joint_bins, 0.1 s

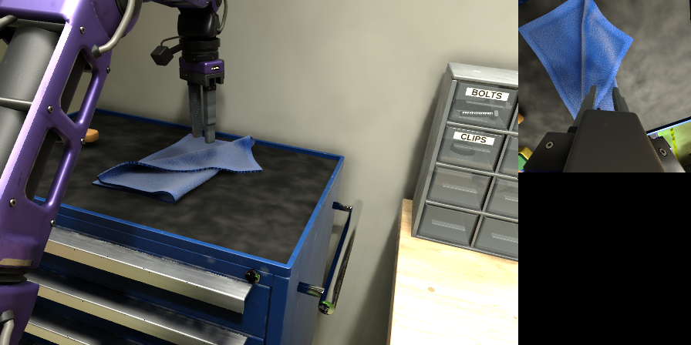R joints -9 36 1 62 -4 81 39, 614 84 1041, 4 -6 -100, -47 -88 3, 29. Torso joints 45. Camera -83 -247 1304, 88 27 -40, 33 -94 8

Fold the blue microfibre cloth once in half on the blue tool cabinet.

132 138 125 112 129 132 132 93 128
